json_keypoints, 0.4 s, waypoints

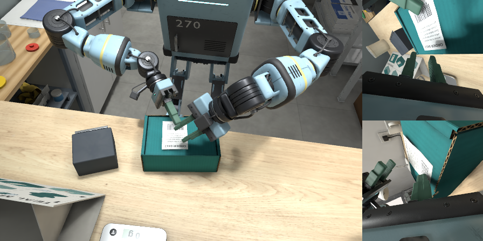R 515 -29 100, 71 57 -41, -31 -26 -91, 0. L 605 3 159, 5 -67 -74, 52 65 -56, 28. Base. Camera 1080 55 765, -65 -8 -76, -15 99 3
{"right": {"points": [429.3, -97.7, 148.3, 517.8, -26.2, 108.7, 511.5, -31.4, 90.4]}, "left": {"points": [598.2, 83.6, 247.3, 617.2, 18.3, 145.6, 592.2, -12.9, 172.2]}, "base": [0.0, 0.0, 0.000]}

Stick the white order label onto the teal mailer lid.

{"right": {"points": [429.9, -97.4, 145.7, 518.0, -26.1, 104.9, 511.6, -31.4, 86.7]}, "left": {"points": [586.9, 42.5, 264.4, 610.9, 11.1, 148.6, 588.2, -28.1, 164.5]}}
